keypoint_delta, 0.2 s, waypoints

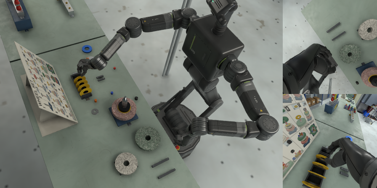R -227 1329 1036, -30 94 -16, -47 0 88, 18, tips 15 30 124, 24 63 125, 6 64 125, -10 40 66, -22 39 60. L 321 1247 606, -43 65 62, -32 -76 57, 43, tips 15 -18 125, 21 -76 125, 4 -76 125, -12 -77 122, -28 -79 109. Base. Camera 2294, 9 82 56, 99 -11 0

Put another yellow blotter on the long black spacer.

R501520499500500497497500505t499500500i500500500m500500500r500499500l500500500 L500500500498497503501504497t500500500i500500500m500500501r500500500l500500500 B500500500
